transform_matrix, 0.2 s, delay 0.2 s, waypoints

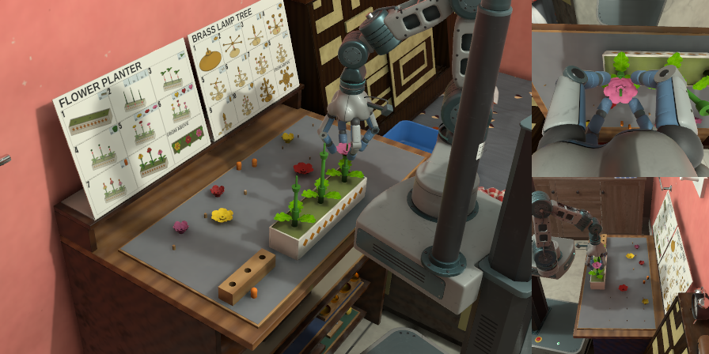R 359 -13 173, 0 0 -100, 53 85 0, 51, tips 0 -35 157, 36 0 157, 0 36 157, -35 0 157. Camera -588 1130 1089, 61 -56 -57, -67 -74 1
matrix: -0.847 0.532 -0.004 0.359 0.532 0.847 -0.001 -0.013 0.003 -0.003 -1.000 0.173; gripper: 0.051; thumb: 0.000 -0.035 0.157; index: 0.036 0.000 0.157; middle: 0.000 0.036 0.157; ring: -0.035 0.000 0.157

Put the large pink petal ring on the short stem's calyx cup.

matrix: -0.839 0.544 -0.003 0.359 0.544 0.839 0.001 -0.013 0.003 -0.001 -1.000 0.176; gripper: 0.052; thumb: 0.000 -0.036 0.157; index: 0.038 0.000 0.157; middle: 0.000 0.037 0.157; ring: -0.036 0.000 0.157
